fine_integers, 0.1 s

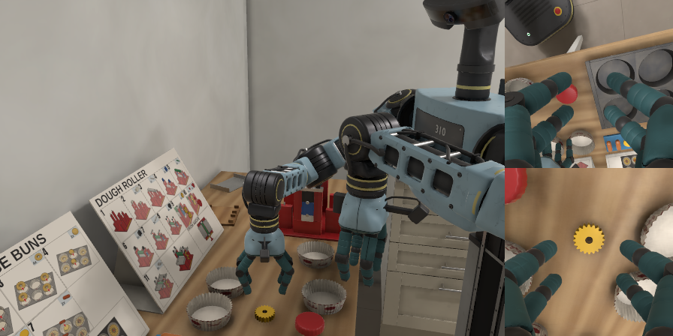R 472 25 84, 1 0 -100, 100 -9 1, 56, tips 19 -37 131, 19 36 131, -19 36 131, -19 -36 131. L 333 221 234, 0 0 -100, 55 84 0, 31, tips 19 24 131, 19 -23 131, -19 -23 131, -19 24 131. Base. Camera 546 813 612, -6 -95 -32, -100 7 -2
47186,2476,8443,23122,21219,69,5649,1883,-3657,13126,1857,3612,13115,-1857,3591,13103,-1857,-3607,13088,33293,22118,23441,-8941,-30084,38,3090,1870,2373,13119,1857,-2337,13090,-1857,-2328,13083,-1857,2386,13146,0,0,0

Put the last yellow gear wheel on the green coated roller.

47213,2447,8170,23117,21216,39,5448,1882,-3417,13126,1857,3379,13115,-1857,3360,13104,-1857,-3375,13089,33290,22128,23440,-8940,-30086,35,3098,1866,2367,13123,1857,-2397,13110,-1857,-2339,13079,-1857,2377,13151,6,-13,0
